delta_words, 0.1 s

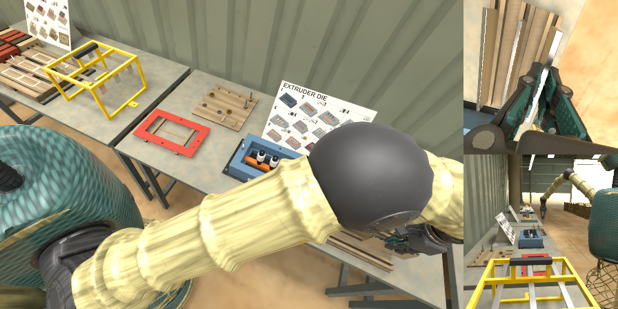R 554 687 149, 0 100 0, -41 0 -91, 8. Base. Camera 863, 4 82 57, 100 -5 0

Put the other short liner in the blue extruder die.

R left 31 up 29 away 30 ccw 6 close 8 B500500500
